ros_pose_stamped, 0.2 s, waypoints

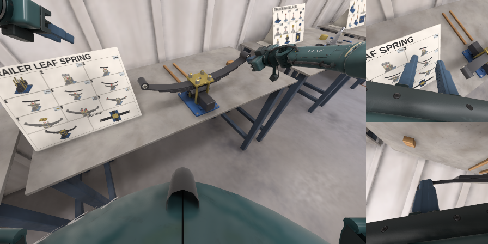R 782 -323 183, 87 20 -44, -42 77 -49, 0. L 542 334 352, 74 -14 -65, -18 -98 0, 32. Base. Head 0 48. Camera 106 -1 485, 67 0 -74, 0 -100 0
right_pose: {position: {x: 0.7823, y: -0.3230, z: 0.1829}, orientation: {x: -0.328, y: 0.784, z: -0.093, w: 0.519}}
right_gripper: {position: 0.0000}
left_pose: {position: {x: 0.5419, y: 0.3341, z: 0.3519}, orientation: {x: 0.906, y: -0.084, z: 0.414, w: 0.039}}
left_gripper: {position: 0.0322}
base: {forward: 0.0000, left: 0.0000, turn_left: 0.000}
head: {pan: -0.001, tilt: 0.839}

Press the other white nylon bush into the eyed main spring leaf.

right_pose: {position: {x: 0.7881, y: -0.3195, z: 0.1828}, orientation: {x: -0.327, y: 0.783, z: -0.093, w: 0.521}}
right_gripper: {position: 0.0003}
left_pose: {position: {x: 0.5436, y: 0.3346, z: 0.3506}, orientation: {x: 0.906, y: -0.084, z: 0.413, w: 0.039}}
base: {forward: 0.0001, left: -0.0001, turn_left: 0.000}
head: {pan: -0.002, tilt: 0.836}
